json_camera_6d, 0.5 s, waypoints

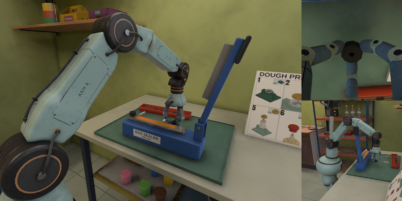R 118 105 795, -2 95 30, -47 -27 84, 25, tips 0 -20 146, 19 11 146, -18 10 146. Base. Camera 423, 1 -95 -33
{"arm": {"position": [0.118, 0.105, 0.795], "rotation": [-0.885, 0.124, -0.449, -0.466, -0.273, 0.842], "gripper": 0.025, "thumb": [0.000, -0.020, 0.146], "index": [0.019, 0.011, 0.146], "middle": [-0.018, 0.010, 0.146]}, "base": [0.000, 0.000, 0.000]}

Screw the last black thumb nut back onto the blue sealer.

{"arm": {"position": [0.115, 0.041, 0.757], "rotation": [-0.653, 0.224, -0.724, -0.758, -0.201, 0.621], "gripper": 0.011, "thumb": [0.000, -0.012, 0.143], "index": [0.008, 0.005, 0.142], "middle": [-0.007, 0.004, 0.141]}, "base": [0.000, 0.000, 0.000]}
